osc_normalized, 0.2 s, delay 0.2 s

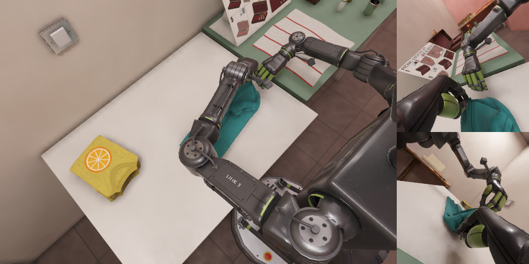R 475 -222 42, 5 58 -81, -8 81 58, 0, tips 12 47 123, 22 50 125, 3 52 126, -12 51 122, -28 53 110. L 502 -142 131, 4 -13 -99, -36 92 -13, 0, tips 16 -45 122, 21 -58 125, 4 -57 125, -13 -54 122, -28 -56 109. Base. Camera 168 379 942, 34 -25 -91, -67 -74 -4

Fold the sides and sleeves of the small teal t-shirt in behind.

[-0.008, -0.035, 0.018, -0.055, 0.013, -0.013, 0.98, -0.005, -0.055, 0.006, 0.006, 0.055, 0.009, -0.008, 0.037, 0.005, 0.000, 0.037, 0.000, 0.000, 0.031, 0.000, 0.028, 0.000, -0.015, 0.003, 0.001, 0.014, 1.00, 0.000, 0.000, 0.000, 0.000, 0.000, 0.000, 0.000, 0.000, 0.000, 0.000, 0.000, 0.000, 0.000, 0.000, 0.000, 0.000, 0.000, 0.000]
